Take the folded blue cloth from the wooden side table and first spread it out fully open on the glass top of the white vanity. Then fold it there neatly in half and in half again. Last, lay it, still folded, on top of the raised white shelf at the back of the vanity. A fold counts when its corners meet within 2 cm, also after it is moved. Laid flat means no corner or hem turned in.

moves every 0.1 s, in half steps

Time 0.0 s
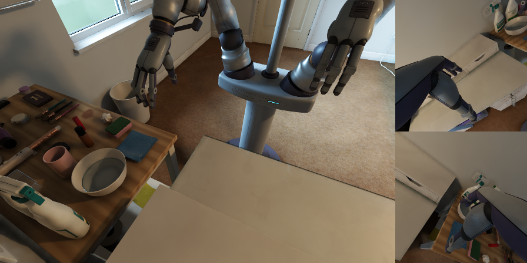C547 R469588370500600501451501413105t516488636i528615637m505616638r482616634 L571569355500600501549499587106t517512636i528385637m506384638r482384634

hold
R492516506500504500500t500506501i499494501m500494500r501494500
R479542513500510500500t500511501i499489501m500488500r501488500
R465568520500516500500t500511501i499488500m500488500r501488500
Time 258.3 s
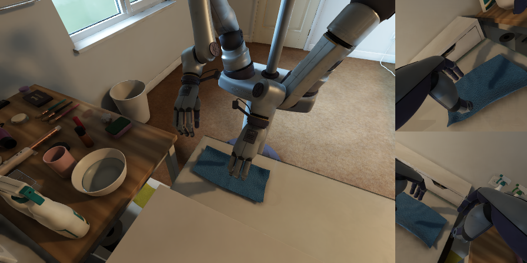C547 R489627369511594468463474411044t516521637i525581638m506582638r485582633 L527646343499600499549501587070t516492637i526406638m505405638r484405634

R461490512491498476500 L470520506
R459492512493498472500 L478524503500502500500
R461492512495500472500 L488524501
R461492512497500472500 L494522502
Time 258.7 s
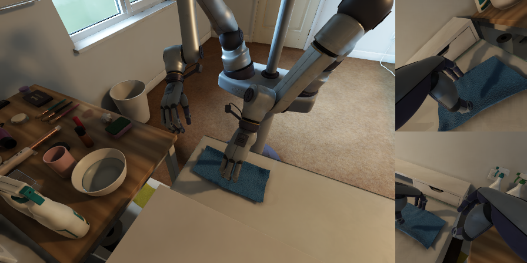C547 R481625372530589464459478411044t516521637i525581638m505582638r485582633 L522651344500600499550501587070t517492637i526406638m506405638r484405634

R463492512499500474500 L498520500
R461494512503502476500 L498522500
R463492510505502478500 L500518500
R468492508505500480500 L500516500
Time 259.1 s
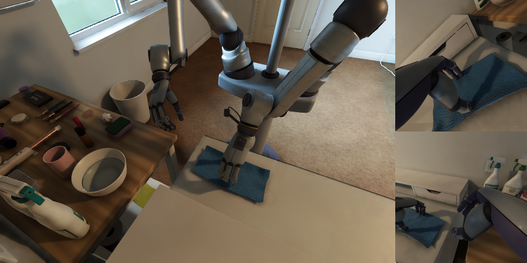C547 R473623374545583466455488411044t516521637i525581638m506582638r485582633 L521655344499600499550502587070t517492637i526406638m505405638r484405634

R472494509505500484500
R476496507507500486500 L502504500
R480496505509500488500 Lt500499500
R484496505508500492500
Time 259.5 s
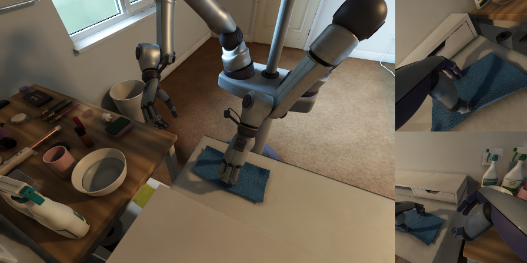C547 R468622376554579470455497411044t516521637i525581638m505582638r485582633 L521656344499600499550501587071t517492637i526406638m505405638r484405634

hold
R496500500
hold
R500500500
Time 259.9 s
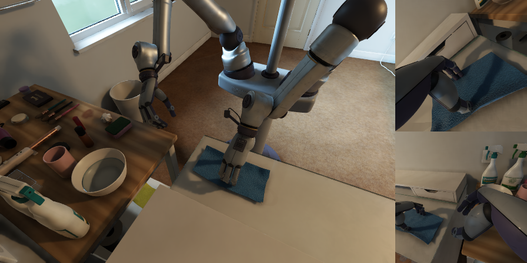C547 R467621376555579472455500411044t516521637i525581638m505582638r485582633 L521656344499600499550501587070t517492637i526406638m505405638r484405634

L500504500498498500500
L498504500498492500500t499499500
L498504498500484500500
L496504496500478502500
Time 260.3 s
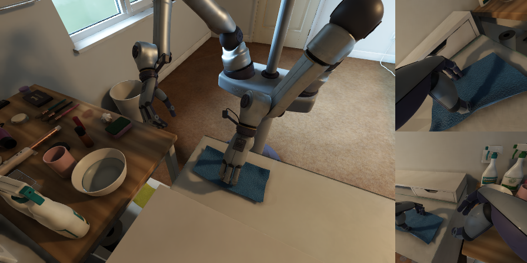C547 R467621376554579472455500411044t516521637i525581638m506582638r485582633 L521656344500600499544501590071t515492637i526406638m506405638r484405634

L496504496498476502500
L496504498498472500500t502498500
L496504498498470500500
L494504496498470500500t503498500
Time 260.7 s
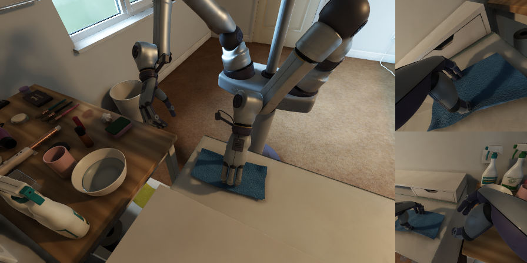C547 R467621376554579472455500411044t516521637i525581638m506582638r485582633 L520656343500600499525501597070t515492636i526406638m506405638r484405634

L494504496498468500500
L494504496498466500500
L496504496498466500500
L496504496498466500500t503499501
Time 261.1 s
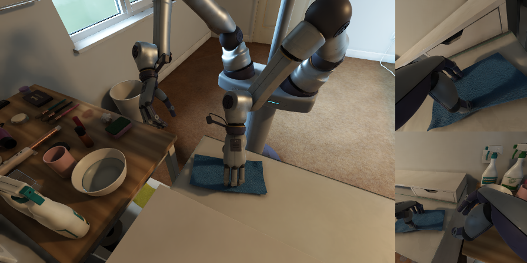C547 R467621376554579472455500411044t516521637i525581638m506582638r485582633 L519656342500600499502501600069t516491636i526406638m506405638r484405634

L494504496500462500500
L494504496500462500500t502500501
L494504496498464498500
L496504496498464498500
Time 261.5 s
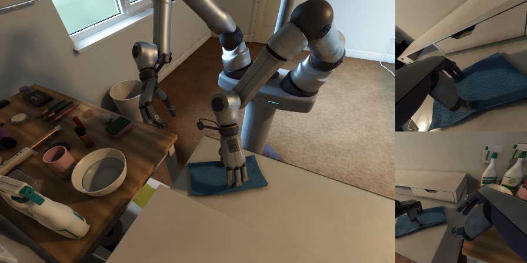C547 R467621376554579472455500411044t516521637i525581638m505582638r485582633 L518656340500600499474501597070t517492637i526406638m506405638r484405634

L496504498498464500500
L498504498498462500500
L500504500498462498500t501500500i500502501r500502500
L500504502498464498500t500497500i500504501m500502500r501506500
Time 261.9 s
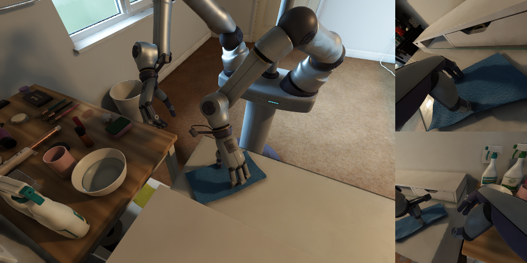C547 R467621376554579472455500411044t516521637i525581638m505582638r485582633 L518656340500600499449501586070t517492637i526406638m506405638r484405634

L500504502500466500500t500494500i500505500
L500504502500466500500m500502500r500504500
L500504502500466498500i500503500m500502500r500503500
L500504502500470498500m500503500r500504500
